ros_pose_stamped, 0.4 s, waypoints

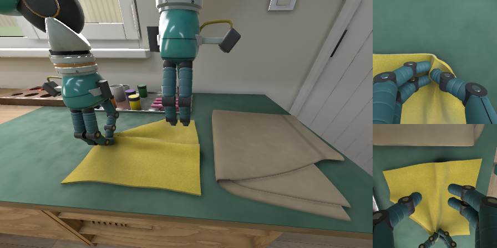R 418 10 101, 0 1 -100, -100 8 0, 38, tips 0 -28 146, 12 27 147, -12 27 147. L 436 191 22, 0 0 -100, 99 -10 0, 0, tips 0 2 141, 12 -14 144, -12 -12 145. Base. Head 0 33. Camera 197 0 213, 84 0 -55, 0 -100 0
right_pose: {position: {x: 0.4178, y: 0.0100, z: 0.1006}, orientation: {x: -0.679, y: 0.734, z: 0.003, w: 0.002}}
right_gripper: {position: 0.0384}
right_thumb: {thumb_x: 0.0000, thumb_y: -0.0284, thumb_z: 0.1456}
right_index: {index_x: 0.0115, index_y: 0.0272, index_z: 0.1467}
right_middle: {middle_x: -0.0115, middle_y: 0.0272, middle_z: 0.1468}
left_pose: {position: {x: 0.4362, y: 0.1906, z: 0.0224}, orientation: {x: 0.743, y: 0.670, z: 0.001, w: 0.002}}
left_gripper: {position: 0.0000}
left_thumb: {thumb_x: 0.0000, thumb_y: 0.0019, thumb_z: 0.1411}
left_index: {index_x: 0.0115, index_y: -0.0137, index_z: 0.1437}
left_middle: {middle_x: -0.0115, middle_y: -0.0121, middle_z: 0.1447}
base: {forward: 0.0000, left: 0.0000, turn_left: 0.000}
head: {pan: 0.000, tilt: 0.578}

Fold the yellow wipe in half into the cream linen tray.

right_pose: {position: {x: 0.4179, y: 0.0077, z: 0.0601}, orientation: {x: -0.681, y: 0.733, z: -0.001, w: 0.006}}
right_thumb: {thumb_x: 0.0000, thumb_y: -0.0285, thumb_z: 0.1458}
right_index: {index_x: 0.0115, index_y: 0.0278, index_z: 0.1464}
right_middle: {middle_x: -0.0115, middle_y: 0.0270, middle_z: 0.1473}
left_pose: {position: {x: 0.4362, y: 0.1906, z: 0.0223}, orientation: {x: 0.739, y: 0.674, z: 0.002, w: 0.003}}
left_thumb: {thumb_x: 0.0000, thumb_y: -0.0196, thumb_z: 0.1265}
left_index: {index_x: 0.0115, index_y: 0.0016, index_z: 0.1373}
left_middle: {middle_x: -0.0115, middle_y: 0.0098, middle_z: 0.1339}
base: {forward: -0.0005, left: 0.0004, turn_left: 0.000}
head: {pan: 0.011, tilt: 0.577}
